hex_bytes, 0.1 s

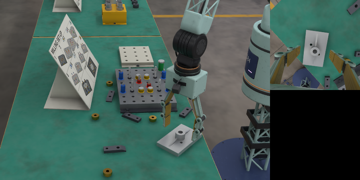R 198 850 1190, 1 100 0, -76 0 65, 116. Camera 904, 2 50 86, 100 -3 0

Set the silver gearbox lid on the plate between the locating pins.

801802872800800800577
